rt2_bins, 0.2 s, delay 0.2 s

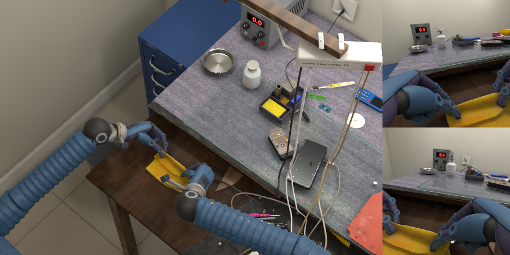R 647 336 20, 19 62 -76, 98 -13 13, 0, tips 16 25 145, 15 44 143, 6 37 68, -9 36 57. L 647 451 19, 14 -63 -76, -99 -6 -13, 0, tips 17 -33 145, 16 -51 141, 7 -37 67, -9 -35 58. Camera -44 -324 1731, 40 37 -84, 65 -76 -2

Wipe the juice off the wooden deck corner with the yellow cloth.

0 118 128 142 131 141 128 255 128 128 128 128 128 128 128 128 128 128 128 128 118 128 141 127 140 130 255 128 128 128 128 128 128 128 128 128 128 128 128
